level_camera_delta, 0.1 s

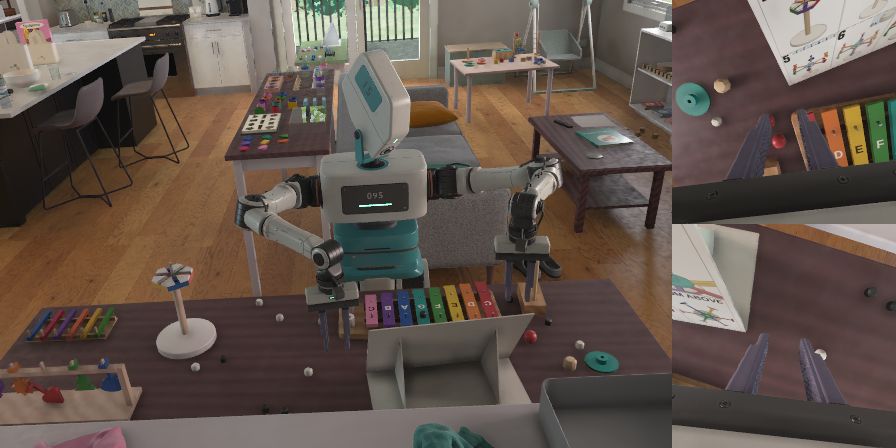R -64 970 1240, 2 100 -8, -99 1 -11, 41. L 414 896 1308, 0 100 -1, -99 0 17, 37. Base. Camera 1830, -3 45 89, 100 7 0

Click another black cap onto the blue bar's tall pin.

R457504467498498500500 L500500500 B500500500
